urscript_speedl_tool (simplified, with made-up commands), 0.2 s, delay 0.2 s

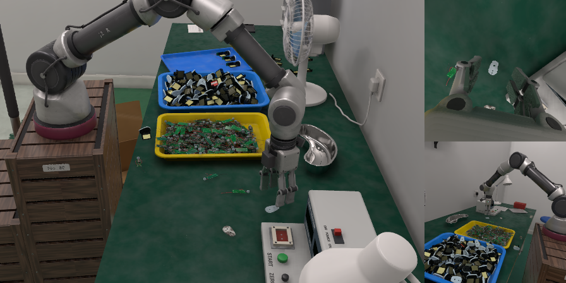R 184 776 1020, -1 100 1, 45 1 -89, 64. Camera 1587, 1 52 85, 100 -2 0

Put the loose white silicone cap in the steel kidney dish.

speedl(in_tool([-0.007, -0.012, 0.105, -0.06, -0.02, -0.13]), a=5)
rq_move(160)
